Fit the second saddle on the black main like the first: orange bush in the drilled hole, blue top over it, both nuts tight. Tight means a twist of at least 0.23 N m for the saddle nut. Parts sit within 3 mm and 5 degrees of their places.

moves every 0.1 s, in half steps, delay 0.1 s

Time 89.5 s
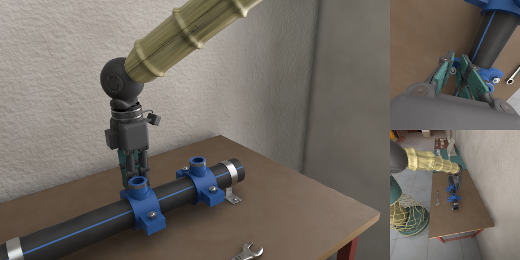C522 R463589395500600500555500417016e563471366

hold
hold
hold
R498500500500488500500e505512509
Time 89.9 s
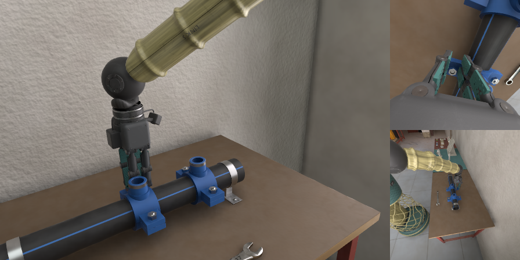C522 R464589396500600500555500417024e563471366

R490500501500450500500
R487498506500412500500
R485496506500396500500
R484498504500392500500
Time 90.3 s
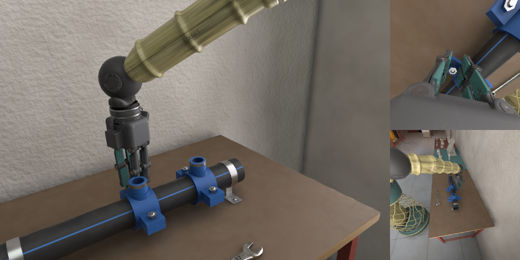C522 R462588397500600500587500450024e565476370

R484500502500394500500
R486500500500394500500
R485502494500392500500
R485500492500392502500
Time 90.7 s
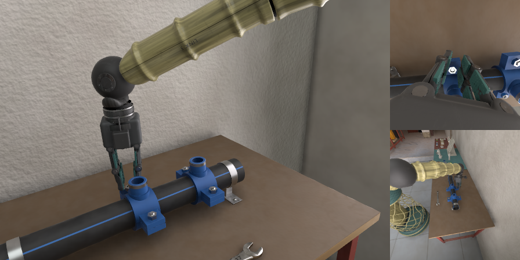C522 R458588397501600500596499529024e567485374

R486500490500394500500
R490500487500394500500
R492500485500394500500
R494498485500392500500
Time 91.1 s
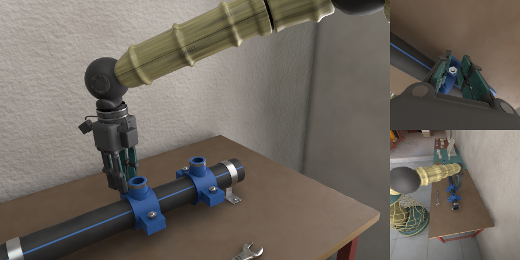C522 R456588395500600501545499589024e568492377

R498500484498392500500
R502502484498392500500
R504504483500396500485
R504502489500426500500
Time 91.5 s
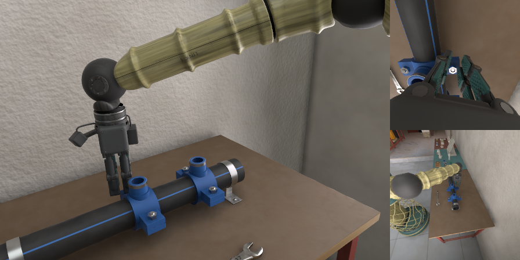C522 R456589391500600500465500594024e570497379

R501500496500468500500
hold
R500500498500502500500
R498500502500534500500
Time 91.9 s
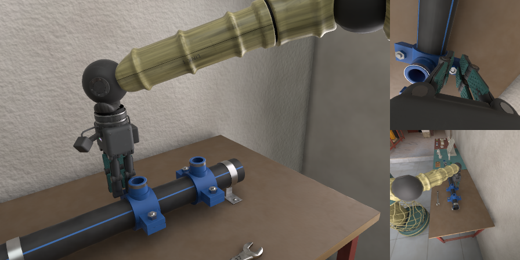C522 R456589391500600500444500583016e571499380

R495500509500576500500e484468486
R496500513500602500500e481460483
R498500514500608500500
R502500516500608500500
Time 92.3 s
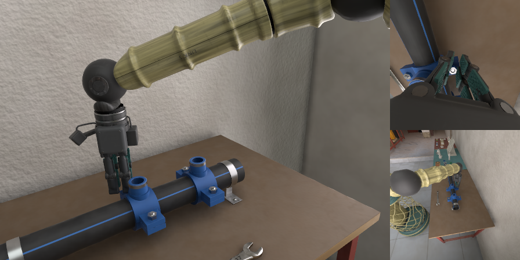C522 R455589393500600500499500600016e569494378

R506500515500608500500
R508500513500606498500
R512500510502606498500
R514500510502606498500
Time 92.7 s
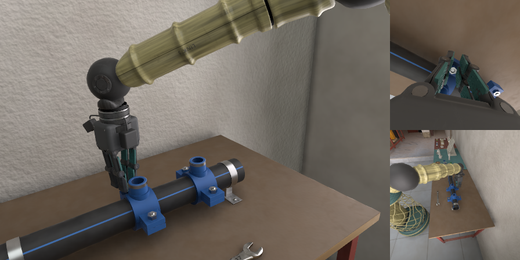C522 R457589396500600500572500569016e567489376

R515500506500608498500
R517500504500606498500e491460481
R516500500500606498500
R516500498502606498500
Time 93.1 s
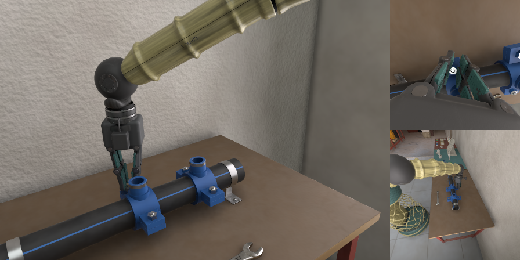C522 R460589397499600500600501495016e566482373

R515500494500606498500
R513500492500608498500
R511500492500590498500
R505500495500548498500
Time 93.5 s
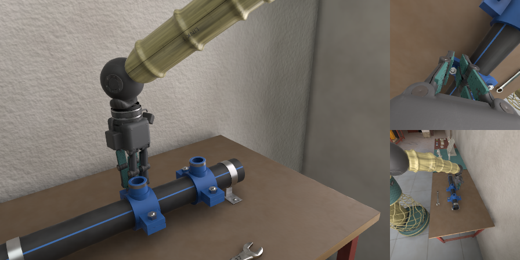C522 R463589396499600500566501425016e563473368

R502500500500514498500
R502500502500502498500
hold
R502500502500500498510
